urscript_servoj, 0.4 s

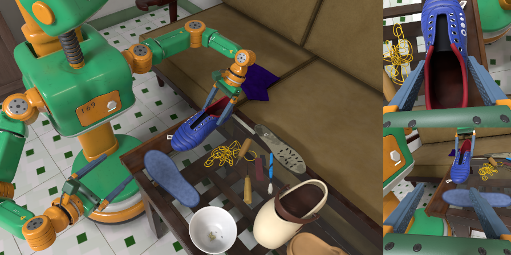R joints 56 46 -45 84 -41 91 -58, 319 -58 625, -36 89 -27, 92 29 -28, 80. L joints 73 96 -75 88 -59 94 -100, 261 337 523, -4 -50 -87, -100 5 1, 72. Torso joints 364. Camera 755 -148 1273, -50 40 -77, 61 79 1
servoj([0.9777, 0.8088, -0.7892, 1.4708, -0.7207, 1.5851, -1.0145]) # right
rq_move(0) # right
servoj([1.2825, 1.6717, -1.3151, 1.5413, -1.0317, 1.6442, -1.7385]) # left
rq_move(27) # left
set_torso([0.364])

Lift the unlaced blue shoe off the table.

servoj([1.2410, 1.6105, -1.3402, 1.6517, -1.0352, 1.5132, -1.6530]) # left
rq_move(58) # left
